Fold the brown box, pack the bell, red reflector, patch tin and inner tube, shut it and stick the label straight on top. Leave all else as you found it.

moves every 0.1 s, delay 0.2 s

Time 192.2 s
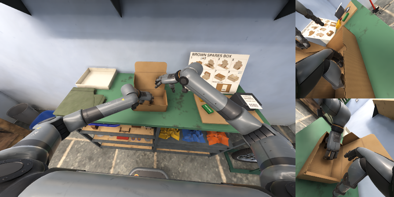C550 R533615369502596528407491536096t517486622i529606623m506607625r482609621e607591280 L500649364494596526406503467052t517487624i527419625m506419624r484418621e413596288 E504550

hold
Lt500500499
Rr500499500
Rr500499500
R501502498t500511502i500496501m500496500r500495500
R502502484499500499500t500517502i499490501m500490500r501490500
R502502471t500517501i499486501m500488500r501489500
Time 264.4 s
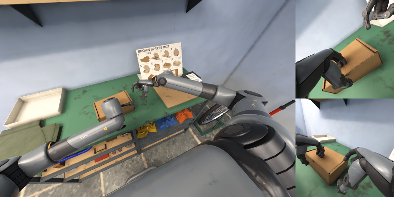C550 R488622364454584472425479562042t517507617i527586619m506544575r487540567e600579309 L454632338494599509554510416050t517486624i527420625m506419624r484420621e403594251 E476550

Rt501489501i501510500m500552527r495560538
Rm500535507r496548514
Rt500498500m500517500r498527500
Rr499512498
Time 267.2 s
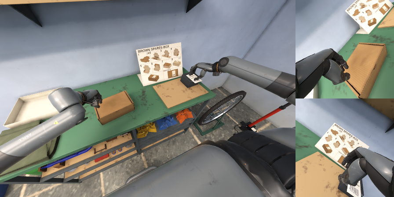C550 R588606393477595522454470583031t517523623i526570625m506571624r485571621e625553276 L431615335500600509506509401012t517468624i525439624m506439625r486439621e384577230 E476550

R529504508503504497500 L479498499499512500500
R513508504501503498500 L484499499500509500500
R504512501 L488499499500506500500
R501511500 L493500499500504500500
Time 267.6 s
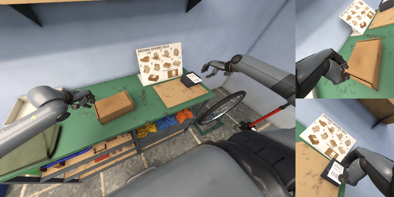C550 R608606399485594530460466585031t517523624i526570625m506570625r485571621e624556277 L421614335501600508484509402012t517468624i525439624m506439625r486439621e381569223 E476550

hold
L500500500
hold
hold
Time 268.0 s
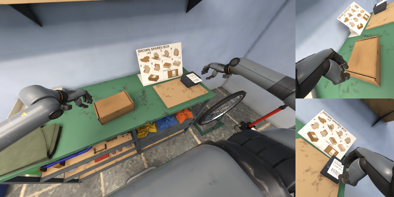C550 R610610399486594531461466586031t517523624i526570625m506570625r485571621e624558277 L418614334502600509478509403012t517468624i525439624m506439625r486439621e380566222 E476550

hold
hold
L501500499
hold
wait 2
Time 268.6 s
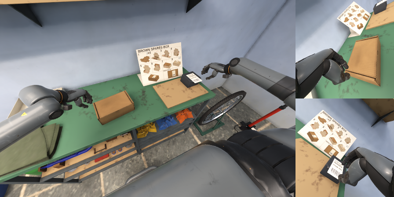C550 R609610399486594531461466586031t517523624i526570625m506570625r485571621e624558277 L418614334502600509478509403012t517468624i525439624m506439625r486439621e380566222 E476550

hold
R500498500501499500500e500508498
R500495500502498500500e499521497
R500494501502498500500e497531496 L500500500
R501494501501498500500e493539498
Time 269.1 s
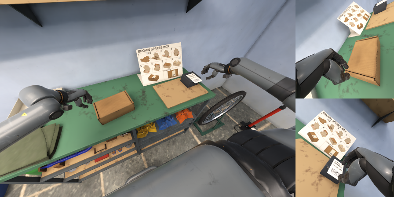C550 R610609399486594531460465585031t517523624i526570625m506570625r485571621e625559277 L418614334502600509478509403012t517468624i525439624m506439625r486439621e381567222 E476550

R501497501501499499500e489545501
R501500501e484547504
R500503500499502500500e480544506
R498505499e480536507
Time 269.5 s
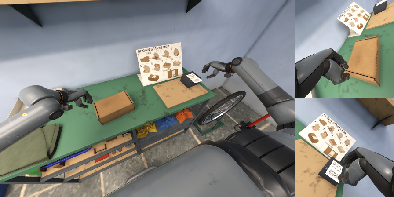C550 R610607400486593533458464583031t517523624i526570625m506570625r485571621e620580277 L418614334502600509478509403012t517468624i525439624m506439625r486439621e380566222 E476550

R498505500498502500500e485523506
R499503500e492512504
hold
hold
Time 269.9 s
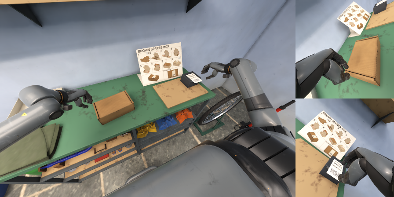C550 R610610399486594531461466585031t517523624i526570625m506570625r485571621e614591279 L418614334502600509478509403012t517468624i525439624m506439625r486439621e380566222 E476550

R502512495509500504500
R505525490518500509500
R508532488522500511500
R508533491523500510500
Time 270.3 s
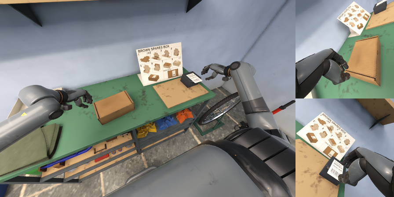C550 R610613398482590539462457582031t517523624i526570625m506570625r485571621e612594277 L418614334502600509478509403012t517468624i525439624m506439625r486439621e381566222 E476550

R503534499521501509500
R498531507517501507500
R495522511510500504500
R495511511505500502500
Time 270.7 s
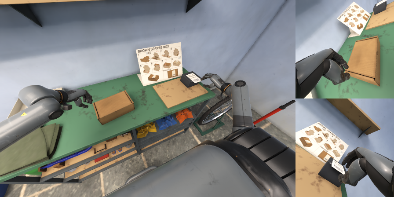C550 R611628398470568567472426562031t517523624i526570625m506570625r485571621e597612272 L418614334502600509478509403012t517468624i525439624m506439625r486439621e380566222 E476550

R495503513
R493501515
R493500516
R494500514
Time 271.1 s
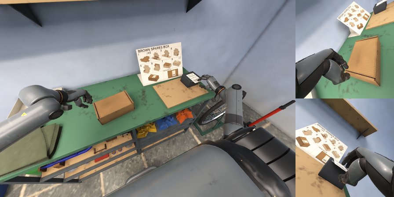C550 R608631404468564570474423558031t517523624i526570625m506570625r485571621e593612279 L418614334502600509478509403012t517468624i525439624m506439625r486439621e380566222 E476550

R496499509
hold
hold
hold
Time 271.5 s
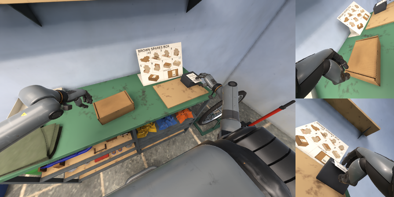C550 R607631408468564570474423559031t517523624i526570625m506570625r485571621e593611282 L418614334502600509478509403012t517468624i525439624m506439625r486439621e381566222 E476550

Rt500503500i500497500m500497500r500496500
Rt500505500i500495500m500495500r501494500
Rt500505500i500495500m500495500r501494500
Rt500504500i499495500m500495500r501494500
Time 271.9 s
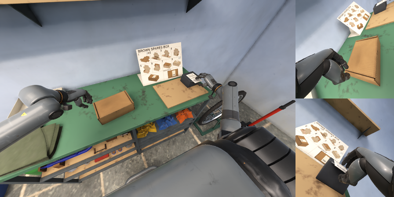C550 R607631408469564570474423559028t517524624i525569625m506569625r485569621e593611282 L418614334502600509478509403012t517468624i525439624m506439625r486439621e380566222 E476550

Rt500504500i499495500m500495500r501494500
Rt500504500i499495500m500494500r501494499
Rt500504500i499494500m500494500r501494499
Rt500504500i499494500m500494500r501494500
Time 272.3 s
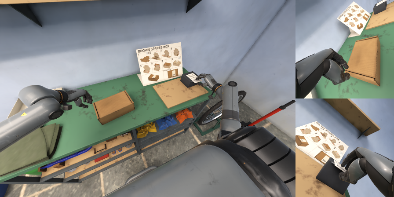C550 R607631408469564570474423559016t517530624i525562625m506562625r486561621e592611282 L418614334502600509478509403012t517468624i525439624m506439625r486439621e380566222 E476550

Rt500504500i499494500m500494500
Rt500504500i499494500m500494500r500495500
Rt500505500m500499499
Rt500503499i500497499m500497498r500497500
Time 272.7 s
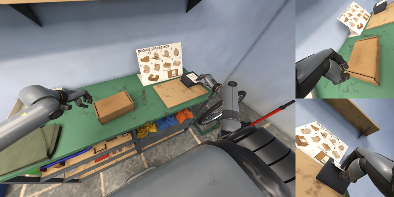C550 R607631408469564570474423558007t517533624i524555626m506556626r487554621e593611282 L418614334502600509478509403012t517468624i525439624m506439625r486439621e380566222 E476550

Rt500506498i500495498m500496498r500495500
Rt501508497i499494497
Rm500496499r500498499
Rr500497499
